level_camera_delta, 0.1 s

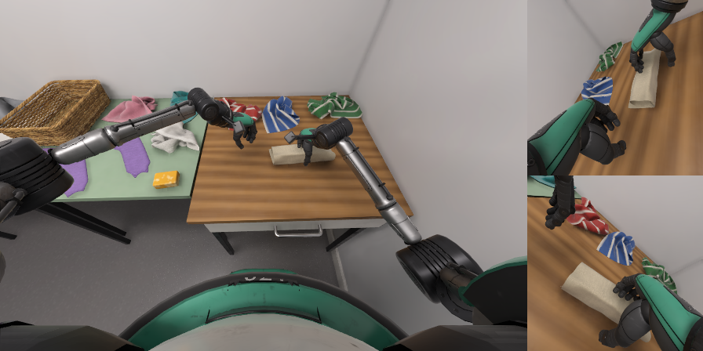R 146 483 430, 0 100 1, -9 -1 100, 70, tips 15 4 124, 21 90 125, 4 88 125, -13 90 121, -27 91 109. L -63 445 449, 0 100 0, -67 0 -74, 26, tips 15 -26 124, 21 -68 125, 4 -68 125, -13 -68 122, -27 -70 109. Base. Head 0 52. Camera 1346, 0 82 57, 100 0 0

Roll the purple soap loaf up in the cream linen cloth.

R500501501499500500501t500500500i500500500m500502500r500500500l499500500 L500500500500500500501t500500500i500499500m500500500r500500500l500501499 B500500500
